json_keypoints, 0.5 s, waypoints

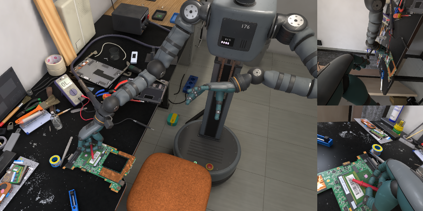R 567 -445 3, 30 14 -94, 53 -85 4, 1, tips 18 34 106, 19 55 108, 6 45 62, -10 43 56, -22 42 51. L 370 -54 197, 70 -26 -67, 9 96 -28, 96, tips 12 14 122, 21 -106 124, 4 -106 126, -13 -107 122, -38 -123 85. Camera 1020 -11 907, -64 -21 -74, -32 95 1
{"right": {"points": [531.3, -461.9, 116.7, 561.2, -435.6, 3.0, 572.4, -453.4, 3.8], "thumb": [18.2, 34.2, 106.5], "index": [18.9, 55.2, 108.4], "middle": [6.5, 45.3, 62.4], "ring": [-9.8, 42.5, 56.0], "little": [-22.1, 41.7, 51.4]}, "left": {"points": [286.3, -22.6, 277.4, 375.2, 1.0, 180.9, 364.3, -109.8, 213.4], "thumb": [12.4, 14.3, 121.9], "index": [21.4, -105.7, 124.2], "middle": [4.3, -105.8, 125.9], "ring": [-13.0, -106.7, 121.9], "little": [-38.1, -123.3, 84.5]}}

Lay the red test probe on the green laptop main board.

{"right": {"points": [531.3, -461.9, 116.2, 559.0, -432.1, 2.3, 574.6, -456.9, 3.4], "thumb": [17.1, 29.9, 106.7], "index": [17.8, 63.6, 108.4], "middle": [6.5, 43.3, 69.4], "ring": [-9.8, 41.5, 60.0], "little": [-22.2, 40.7, 54.6]}, "left": {"points": [286.4, -22.7, 277.3, 375.3, 1.1, 180.8, 364.4, -109.8, 213.3], "thumb": [12.3, 13.9, 122.2], "index": [20.6, -106.0, 123.8], "middle": [4.4, -105.9, 125.8], "ring": [-12.9, -106.6, 122.0], "little": [-38.0, -123.4, 84.5]}}
